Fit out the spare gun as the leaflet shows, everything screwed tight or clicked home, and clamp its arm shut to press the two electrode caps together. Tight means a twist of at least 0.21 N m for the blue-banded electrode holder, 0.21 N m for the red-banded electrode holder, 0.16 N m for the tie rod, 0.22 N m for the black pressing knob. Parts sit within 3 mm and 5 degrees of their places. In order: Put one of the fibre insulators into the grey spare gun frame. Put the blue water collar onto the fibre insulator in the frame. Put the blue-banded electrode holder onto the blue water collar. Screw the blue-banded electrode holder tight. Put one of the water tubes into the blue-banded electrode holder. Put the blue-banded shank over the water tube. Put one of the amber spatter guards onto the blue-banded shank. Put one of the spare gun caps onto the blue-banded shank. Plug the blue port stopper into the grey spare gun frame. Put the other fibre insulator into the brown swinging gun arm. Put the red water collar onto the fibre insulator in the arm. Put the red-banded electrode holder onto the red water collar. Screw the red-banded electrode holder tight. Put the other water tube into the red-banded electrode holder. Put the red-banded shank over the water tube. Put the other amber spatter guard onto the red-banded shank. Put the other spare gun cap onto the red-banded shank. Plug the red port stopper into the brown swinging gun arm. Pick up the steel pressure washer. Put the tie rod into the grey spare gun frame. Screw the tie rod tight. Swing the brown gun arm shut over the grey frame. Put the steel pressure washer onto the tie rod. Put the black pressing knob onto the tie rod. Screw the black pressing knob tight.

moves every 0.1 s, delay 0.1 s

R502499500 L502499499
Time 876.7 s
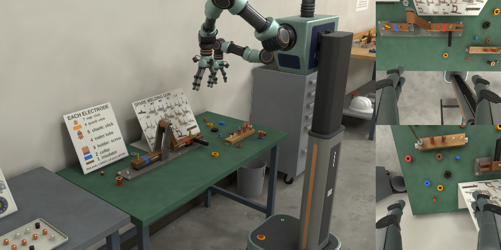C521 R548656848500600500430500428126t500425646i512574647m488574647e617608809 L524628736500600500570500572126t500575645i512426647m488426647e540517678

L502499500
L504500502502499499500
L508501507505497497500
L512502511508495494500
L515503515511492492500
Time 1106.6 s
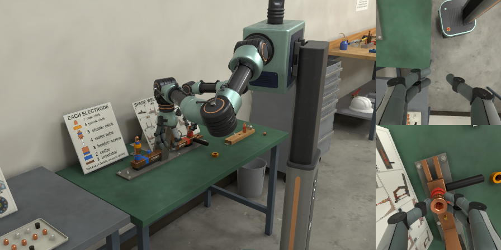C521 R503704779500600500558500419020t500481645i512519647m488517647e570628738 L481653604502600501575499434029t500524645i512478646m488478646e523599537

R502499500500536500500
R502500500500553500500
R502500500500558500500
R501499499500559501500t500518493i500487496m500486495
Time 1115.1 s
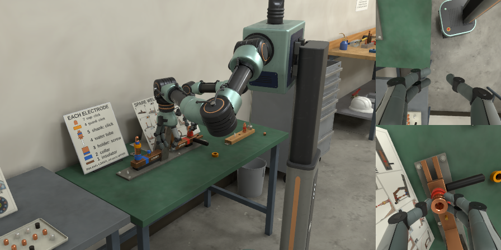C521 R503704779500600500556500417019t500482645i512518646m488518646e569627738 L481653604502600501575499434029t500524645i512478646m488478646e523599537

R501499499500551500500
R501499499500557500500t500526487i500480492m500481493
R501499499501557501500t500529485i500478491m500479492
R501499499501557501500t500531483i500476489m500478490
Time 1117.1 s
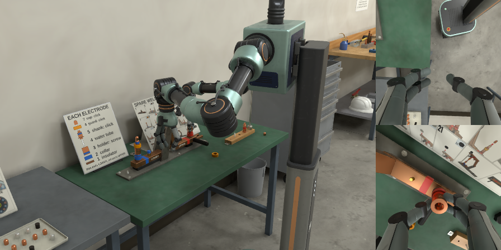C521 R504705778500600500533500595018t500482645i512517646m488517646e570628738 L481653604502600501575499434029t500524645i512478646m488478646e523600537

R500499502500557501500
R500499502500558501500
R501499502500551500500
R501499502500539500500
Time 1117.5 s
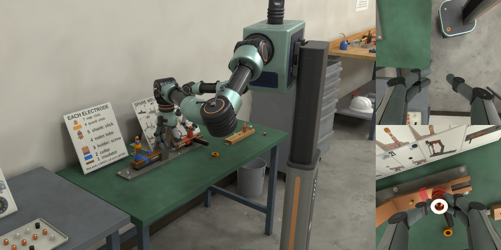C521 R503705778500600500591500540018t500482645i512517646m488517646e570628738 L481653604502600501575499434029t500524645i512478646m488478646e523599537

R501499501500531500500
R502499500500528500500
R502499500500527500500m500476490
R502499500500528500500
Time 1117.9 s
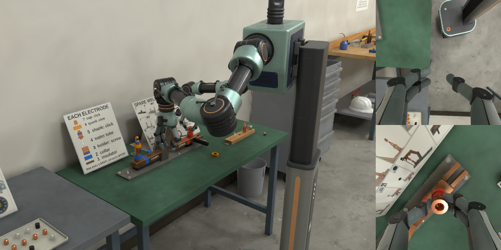C521 R503704779500600500600500496017t500483644i512516646m488518646e569627738 L481653604502600501575499434029t500524645i512478646m488478646e523599537

R502499499500522500500
R502499498500512500500
Rt500530484i500480491m500475489
hold
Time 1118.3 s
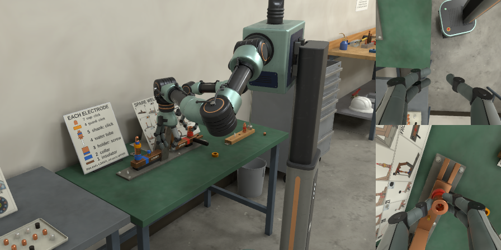C521 R503704779500600500596500472018t500482645i512515646m488519646e569627738 L481653604502600501575499434029t500524645i512478646m488478646e523599537

hold
Rt500516493i500490496m500487495
Rt500499500i500499500m500499500
Rt500498500i500501500m500501500
Rt500498500i500503500m500502500
Rt500498500i500504500m500504500
Rt500493500i500511500m500508500
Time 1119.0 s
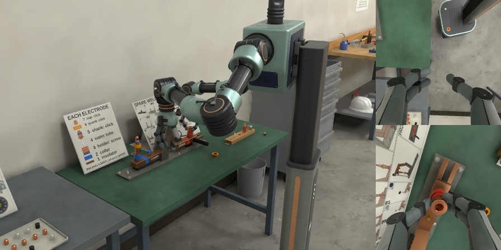C521 R503704779500600500596500471024t500478645i512517646m488521646e570628738 L481653604502600501575499434029t500524645i512478646m488478646e523599537

Rt500490500i500513500m500508500
Ri500512500
R501499501t500496500i500505500
hold
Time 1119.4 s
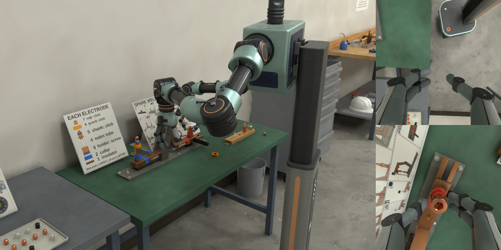C521 R503704778500600500596500471043t500469645i512530646m488529646e569628738 L481653604502600501575499434029t500524645i512478646m488478646e523599537

R502492501500497501500
R504479501500493500500
R511473503500491500500
R523475506500491499500
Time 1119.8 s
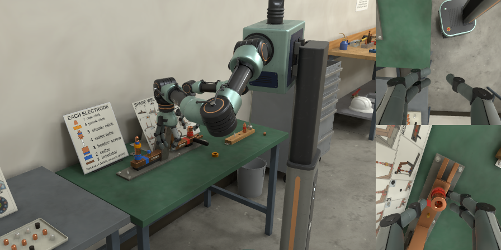C521 R504699779500600500597500477044t500469645i512530646m488529646e573630738 L481653604502600501575499434029t500524645i512478646m488478646e523599537

R537487509499494497500
R546500512499497497500
R551509514499500497500
R553512514499501496500
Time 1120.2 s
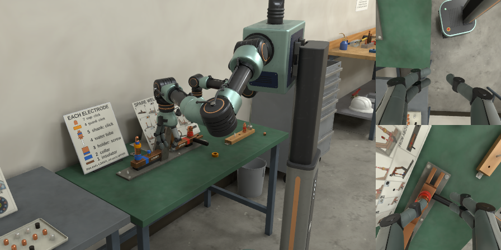C521 R520696783503600500599497485043t500469645i512530646m488529646e588634741 L481653604502600501575499434029t500524645i512478646m488478646e523599537

R551512513499501496500
R550513513499501497500
R551513513499502497500
R551512513500502497500
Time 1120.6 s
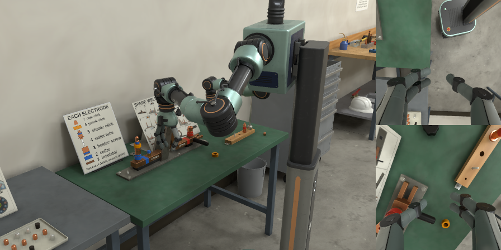C521 R541701788508600498598492483043t500469645i512530646m488529646e605635746 L481653604502600501575499434029t500524645i512478646m488478646e523599537

R552512514500501497500
R551512513499501497500
R543513511499501497500
R531516508
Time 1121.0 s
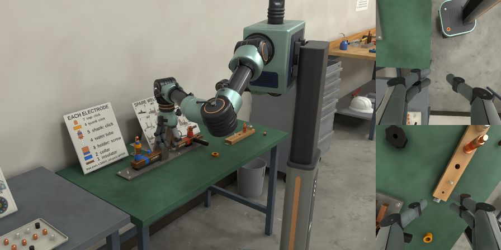C521 R563707794513599497597487481043t500469645i512530646m488529646e620632751 L481653604502600501575499434029t500524645i512478646m488478646e523600537

R517513504500501499500
R507506501500501499500
R502501500
hold
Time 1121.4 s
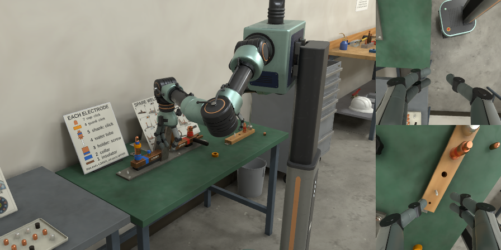C521 R569711796514599497597485480043t500469645i512530646m488529646e621631751 L481653604502600501575499434029t500524645i512478646m488478646e523600537

hold
R501507499t500508500i500492500m500492500
R501515499t500503500i500498500m500498500
R501517499t500513497i500490498m500490498
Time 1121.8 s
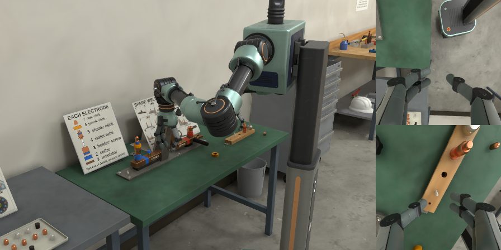C521 R569714795515599497597485480037t500472645i512527646m488527646e620632750 L481653604502600501575499434029t500524645i512478646m488478646e523600537

R501515500t500504500i500496500m500495500
R501512500
R501509500t500500502i500498501m500498501
R501505500t500506499i500496499m500496499
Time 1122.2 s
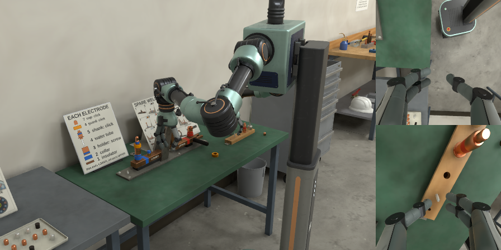C521 R569720795515599497597485480027t500478645i512522646m488521646e616633749 L481653604502600501575499434029t500524645i512478646m488478646e523600537

Rt500519493i500486496m500486496
Rt500504499i500497500m500497500
R501499499t500495502i500501502m500503502
Rt500495504i500502502m500501502
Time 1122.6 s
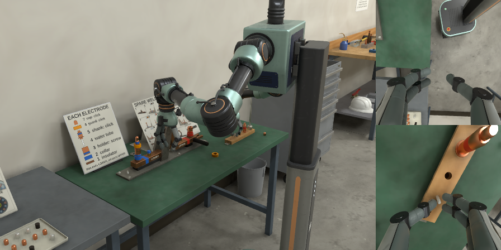C521 R569721796515599497597485480008t500489642i512515645m488513645e616633748 L481653604502600501575499434029t500524645i512478646m488478646e523600537

Rt500500502i500497501m500497501
hold
Rt500505500i500495500m500495500
Rt500505500i500495500m500495500
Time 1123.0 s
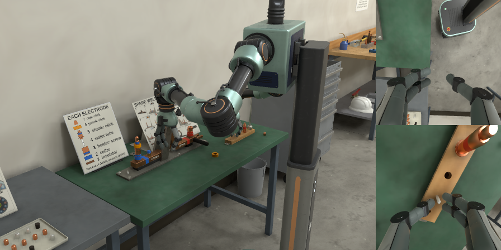C521 R569721795515599497597485480011t500486645i512514647m488513647e616633748 L481653604502600501575499434029t500524645i512478646m488478646e523600537

Ri500495500m500495500
Rt500505500i500495500m500495500
Rt500505500i500495500m500495500
R501498500i500495500m500496500
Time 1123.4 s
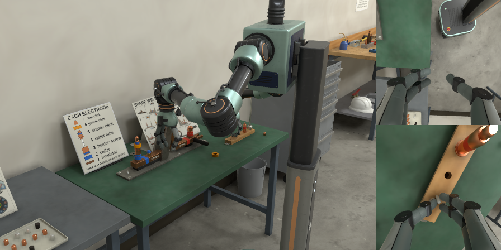C521 R569721795515599497597485480000t500491645i512509647m488508647e616633748 L481653604502600501575499434029t500524645i512478646m488478646e523600537

R501491500t500501499i500498499m500499499
R500484500t500503498i500496498m500498499
R500480500500499500500
R499480499500498500500t500505498i500495498m500497499
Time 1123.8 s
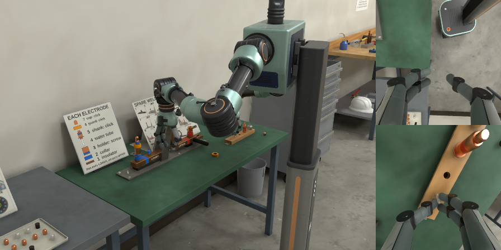C521 R569716795515599497597485480000t500492645i512508647m488505646e619632749 L481653604502600501575499434029t500524645i512478646m488478646e523600537

R497480498500497500500
R493480497500495500500
R487479496499490500500
R479478494499485500500
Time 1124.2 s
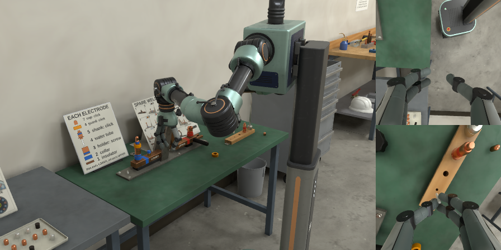C521 R567708795515599498598485486000t500493645i512508647m488503646e620632750 L481653604502600501575499434029t500524645i512478646m488478646e523600537

R466479490500476500500
R457482486500469500500
R451482485500465500500
R450483485500465500500
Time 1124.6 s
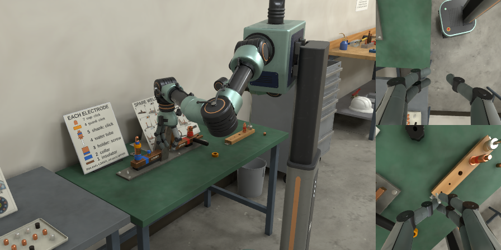C521 R551700791514599503596485523000t500493645i512508647m488503646e608635745 L481653604502600501575499434029t500524645i512478646m488478646e523600537

R451484485500465500500
R451484485500465500500
R451483485500464500500
R452484486500464500500
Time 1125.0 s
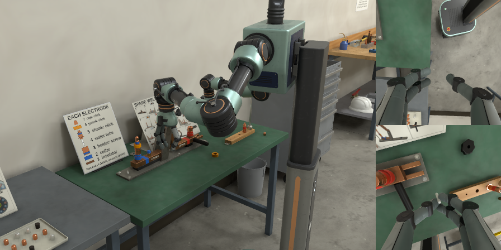C521 R530693785511599510572485568000t500493645i512508647m488503646e590637738 L481653604502600501575499434029t500524645i512478646m488478646e523600537

R452484486500465501500
R454485487501466501500
R464493489501473501500
R476501492500481500500
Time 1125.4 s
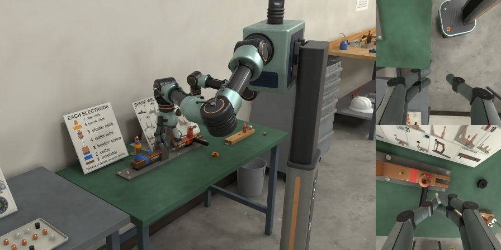C521 R509687779505599514531485594000t500493645i512508647m488503646e576633732 L481653604502600501575499434029t500524645i512478646m488478646e523599537

R489504497500491500500
hold
R501499501500500501500
R502499500
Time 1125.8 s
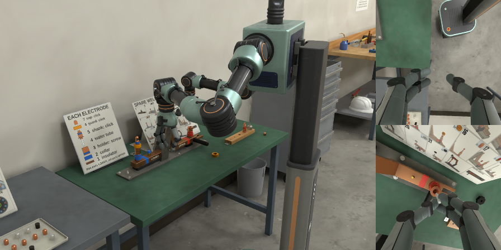C521 R505689778503599515520485597000t500493645i512508647m488503646e573633732 L481653604502600501575499434029t500524645i512478646m488478646e523599537

hold
hold
R501507500500500501500
R502514500500500502500
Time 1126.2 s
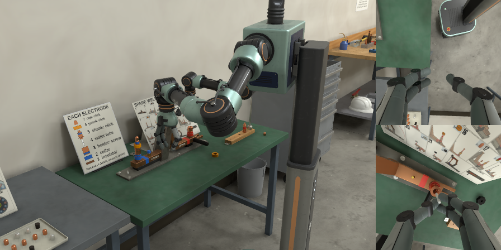C521 R505689778503599515520485597000t500493645i512508647m488503646e574633732 L481653604502600501575499434029t500524645i512478646m488478646e523599537

R502514500
R502509501501500501500
R502507500
R502506500
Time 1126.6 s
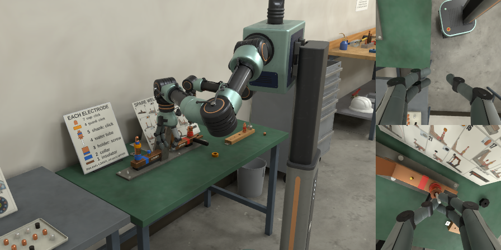C521 R505694778501599516520484597000t500493645i512508647m488503646e575633731 L481653604502600501575499434029t500524645i512478646m488478646e523599537

R501504500
hold
R501499500
hold
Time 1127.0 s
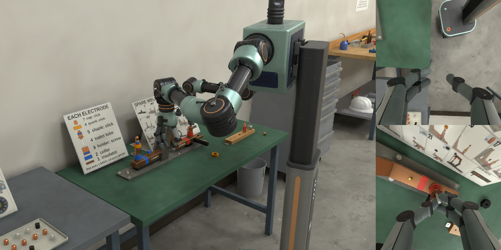C521 R505696778501599516520484597000t500493645i512508647m488503646e575633731 L481653604502600501575499434029t500524645i512478646m488478646e523599537

hold
R501501500
R501503500
hold
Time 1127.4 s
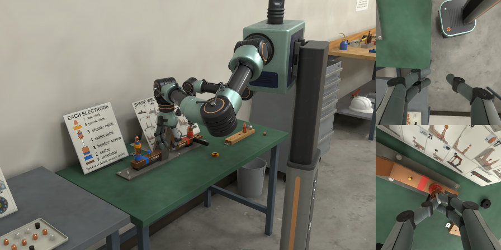C521 R505697778501599516520484597000t500493645i512508647m488503646e575633731 L481653604502600501575499434029t500524645i512478646m488478646e523599537

hold
hold
Rt500502500i500497499m500499500
Rt500500501i500499500m500499500
Rt500498500i500502500m500502500
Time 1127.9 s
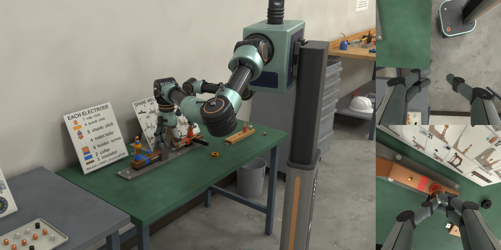C521 R505697778501599516520484597000t500492645i512508647m488503646e575633731 L481653604502600501575499434029t500524645i512478646m488478646e523599537

Rt500497499i500503500m500503500
Rt500496499i500504500m500505500
Rt500492500i500508500m500510501
Rt500484501i500515500m500518501
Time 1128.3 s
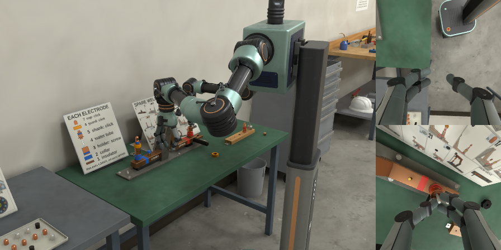C521 R505697778501599516520484597003t500489645i512511647m488506646e575633731 L481653604502600501575499434029t500524645i512478646m488478646e523599537

Rt500486500m500517500
Rt500490500m500513500
hold
hold
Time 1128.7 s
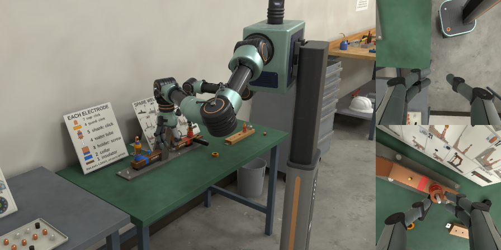C521 R505697778501599516520484597033t500474645i512525647m488524646e575633731 L481653604502600501575499434029t500524645i512478646m488478646e523599537

hold
hold
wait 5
R505494502499499500500
R512484505499497500500
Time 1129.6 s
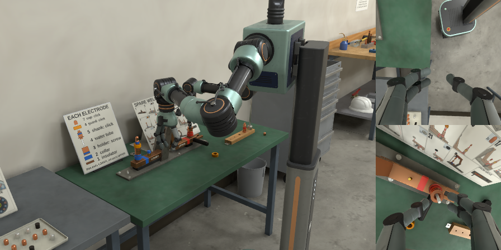C521 R505696778501599515519485597035t500474646i512526647m488525646e575633731 L481653604502600501575499434029t500524645i512478646m488478646e523599537

R525484512499493499500
R540493518498489499500
R550503523497487498500
R552505524496487498500
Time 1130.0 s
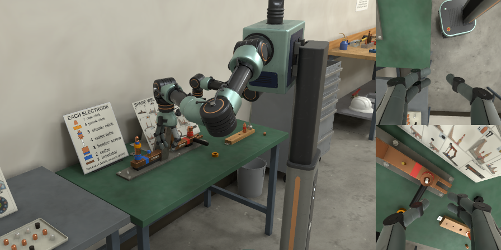C521 R520693784501599513505487599035t500474646i512526647m488525646e589637737 L481653604502600501575499434029t500524645i512478646m488478646e523599537

R550505524496487498500
R551505524497486498500
R550505523498486497500
R551505523498487497500
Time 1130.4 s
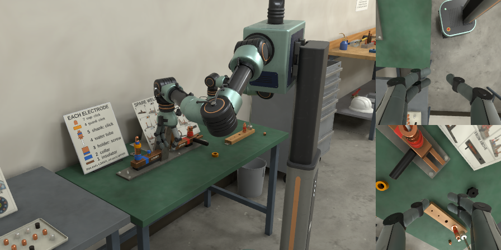C521 R541695794502600509485491599035t500474646i512526647m488525646e608634747 L481653604502600501575499434029t500524645i512478646m488478646e523599537

R550505522497487498500
R551505523497487497500
R550505523498486497500
R550505523498486497500
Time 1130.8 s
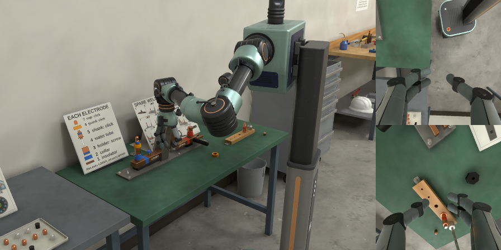C521 R562698804505600506466496594035t500474646i512526647m488525646e625627756 L481653604502600501575499434029t500524645i512478646m488478646e523600537

R551505522498486497500
R550505522499487497500
R544508519499489497500
R531511514499492498500
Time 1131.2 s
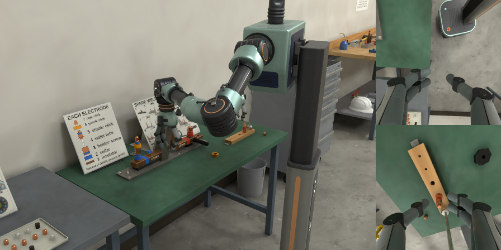C521 R583701813508600505449500586035t500474646i512526647m488525646e636617762 L481653604502600501575499434029t500524645i512478646m488478646e523600537

R517510507500495499500
R507505503
R502501500
hold
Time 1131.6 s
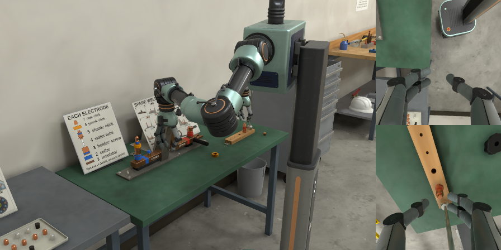C521 R587704815509599505445500583035t500474646i512526647m488525646e637617762 L481653604502600501575499434029t500524645i512478646m488478646e523600537

hold
hold
hold
R500499498
hold
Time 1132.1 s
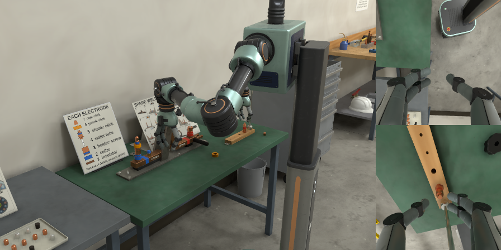C521 R587704815509599505445500583035t500474646i512526647m488525646e637617762 L481653604502600501575499434029t500524645i512478646m488478646e523600537

hold
hold
R501510500
R501520501
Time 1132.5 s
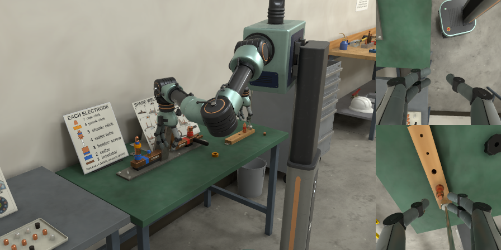C521 R587705815509599505445500584035t500474646i512526647m488525646e636618761 L481653604502600501575499434029t500524645i512478646m488478646e523600537

R501524500
R501523500
R501519499
R501513499
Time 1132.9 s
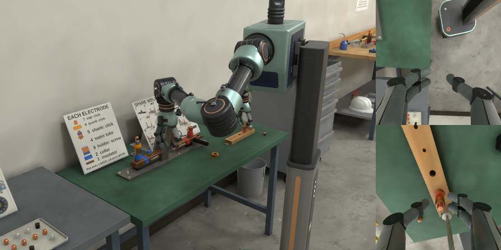C521 R587715815509600505445501584035t500474646i512526647m488525646e630623758 L481653604502600501575499434029t500524645i512478646m488478646e523600537

hold
R501501499
hold
hold
Rt500504500i500495499m500496500
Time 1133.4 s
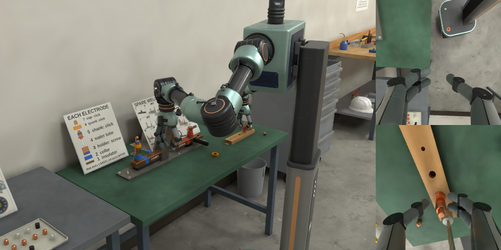C521 R587717815509599505445500583035t500474646i512526647m488525646e629624758 L481653604502600501575499434029t500524645i512478646m488478646e523600537

Rt500505500i500494499
Rt500505500i500494500m500496500
R501499500t500505500i500495500m500496500
Rt500505500i500496500m500496500
Rt500505500i500495500m500496500
